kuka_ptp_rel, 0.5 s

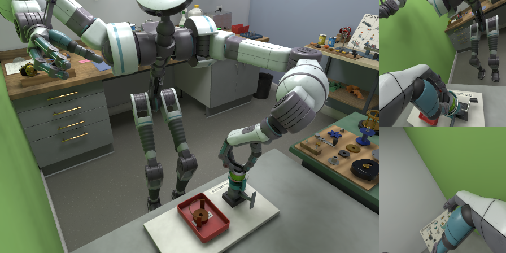R joints 56 140 -25 135 -54 -13 -109, 595 -348 517, 57 73 -39, 82 -54 19, 119, tips 21 -14 152, 30 130 154, 6 130 155. L joints 121 33 -87 83 126 -86 -81, 727 49 172, 0 -1 -100, 64 77 -1, 24, tips 22 -35 153, 34 -80 155, 9 -80 154. Torso joints 377. Base. Camera 1271 -335 735, -78 31 -54, 37 93 0

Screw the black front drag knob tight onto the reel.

R: PTP_REL {A1 -0.45, A2 0.17, A3 0.08, A4 0.11, A5 0.35, A6 -0.38, A7 -0.32}
L: PTP_REL {A1 2.24, A2 -8.20, A3 -4.00, A4 -7.61, A5 -0.82, A6 -18.28, A7 -30.17}
L: GRIP(26.4)
L: SET_thumb({thumb_x -0.8, thumb_y 14.9, thumb_z 3.0})
L: SET_index({index_x 1.3, index_y -9.2, index_z 2.3})
L: SET_middle({middle_x 0.4, middle_y -7.2, middle_z 2.4})
SET_torso({t1 1.7})
